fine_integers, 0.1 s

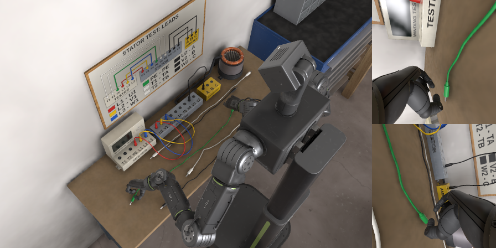R 369 -203 883, 18 -48 -86, 95 32 2, 9, tips 15 24 91, 14 55 92, 5 37 62, -8 33 56, -18 33 49. L 376 457 882, -6 68 -73, -100 -8 0, 8, tips 14 -25 91, 15 -54 91, 5 -37 63, -8 -34 56, -18 -33 50. Base. Camera -180 704 2383, 37 -38 -85, -72 -70 1
36882,-20289,88262,15608,21634,-4105,939,1450,2386,9090,1445,5501,9201,548,3669,6220,-806,3349,5554,-1815,3304,4948,37553,45683,88189,-18589,17163,7431,782,1426,-2474,9084,1484,-5381,9113,521,-3651,6252,-821,-3378,5580,-1797,-3297,5036,0,0,0

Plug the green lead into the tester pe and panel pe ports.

37095,-20800,87651,14140,20832,-5088,1049,1450,2086,9090,1445,5401,9201,448,3669,6220,-817,3427,5479,-1824,3322,4999,37577,45416,87618,-19610,16239,7758,809,1420,-2395,9053,1478,-5394,9118,514,-3661,6202,-842,-3387,5549,-1761,-3219,4992,3,-4,0
